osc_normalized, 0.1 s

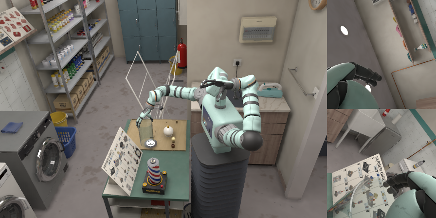R 450 -153 1275, 0 -1 -100, 93 37 -1, 81, tips 12 -14 101, 19 94 101, 3 94 104. L 156 256 1711, 81 55 -21, -58 69 -44, 81, tips 13 10 103, 18 -89 104, 3 -90 105. Base. Camera 511 1226 2340, -11 -81 -57, -98 18 -6

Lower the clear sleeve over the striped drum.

[-0.009, 0.138, 0.058, 0.001, -0.001, 0.065, -0.98, 0.000, 0.000, 0.000, 0.000, 0.000, 0.000, 0.000, 0.000, 0.000, 0.000, 0.000, 0.000, 0.000, 0.000, 0.000, -1.00, 0.000, 0.000, 0.000, 0.000, 0.000, 0.000, 0.000, 0.000, 0.000, 0.000, 0.000, 0.000]
